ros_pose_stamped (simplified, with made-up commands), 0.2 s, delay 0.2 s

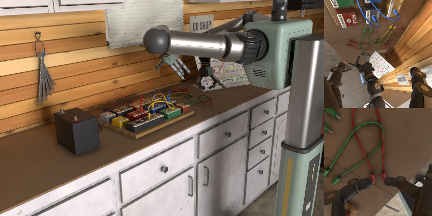R 565 -184 96, -6 -7 -100, -73 -67 9, 20, tips 0 -20 129, 23 100 132, 0 18 130, -23 102 130. L 574 116 290, 38 -67 -64, 89 9 44, 126, tips 0 76 145, 23 -102 129, 0 -74 147, -23 -102 129. Base. Camera -611 1358 658, 67 -66 -33, -70 -71 -2
right_pose: {position: {x: 0.5651, y: -0.1835, z: 0.0955}, orientation: {x: 0.914, y: -0.403, z: -0.014, w: 0.044}}
right_gripper: {position: 0.0205}
right_thumb: {thumb_x: 0.0000, thumb_y: -0.0204, thumb_z: 0.1291}
right_index: {index_x: 0.0230, index_y: 0.0997, index_z: 0.1318}
right_middle: {middle_x: 0.0000, middle_y: 0.0177, middle_z: 0.1304}
right_ring: {ring_x: -0.0230, ring_y: 0.1018, ring_z: 0.1299}
left_pose: {position: {x: 0.5736, y: 0.1164, z: 0.2899}, orientation: {x: 0.668, y: 0.611, z: -0.094, w: 0.415}}
left_gripper: {position: 0.1261}
left_thumb: {thumb_x: 0.0000, thumb_y: 0.0758, thumb_z: 0.1450}
left_index: {index_x: 0.0230, index_y: -0.1023, index_z: 0.1291}
left_middle: {middle_x: 0.0000, middle_y: -0.0737, middle_z: 0.1468}
left_ring: {ring_x: -0.0230, ring_y: -0.1024, ring_z: 0.1290}
base: {forward: 0.0000, left: 0.0000, turn_left: 0.000}

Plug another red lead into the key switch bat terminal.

right_pose: {position: {x: 0.5507, y: -0.1592, z: 0.0777}, orientation: {x: 0.915, y: -0.401, z: -0.018, w: 0.049}}
right_gripper: {position: 0.0207}
right_thumb: {thumb_x: 0.0000, thumb_y: -0.0194, thumb_z: 0.1295}
right_index: {index_x: 0.0230, index_y: 0.1036, index_z: 0.1279}
right_middle: {middle_x: 0.0000, middle_y: 0.0185, middle_z: 0.1308}
right_ring: {ring_x: -0.0230, ring_y: 0.1030, ring_z: 0.1287}
left_pose: {position: {x: 0.5737, y: 0.1164, z: 0.2899}, orientation: {x: 0.668, y: 0.610, z: -0.093, w: 0.415}}
left_thumb: {thumb_x: 0.0000, thumb_y: 0.0748, thumb_z: 0.1450}
left_index: {index_x: 0.0230, index_y: -0.1024, index_z: 0.1290}
left_middle: {middle_x: 0.0000, middle_y: -0.0736, middle_z: 0.1469}
left_ring: {ring_x: -0.0230, ring_y: -0.1021, ring_z: 0.1298}
base: {forward: 0.0001, left: 0.0001, turn_left: 0.000}
